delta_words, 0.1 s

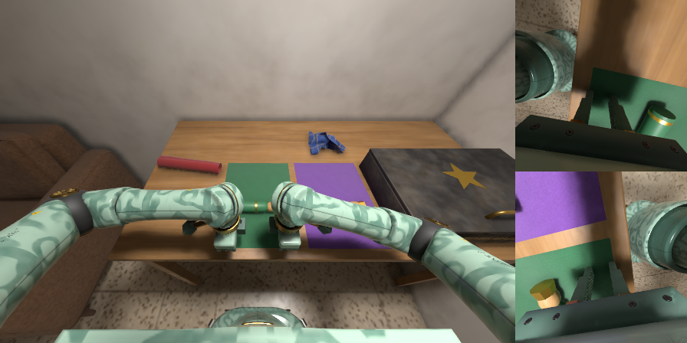R 74 515 175, 0 100 0, 0 0 -100, 29. L -75 515 174, 0 100 1, 1 -1 100, 29. Base. Head 0 50. Camera 528, 0 77 64, 100 0 0

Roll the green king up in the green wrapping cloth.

R down 1 away 4 tipaway 0 close 3 L down 1 away 4 close 2 B500500500 E499500
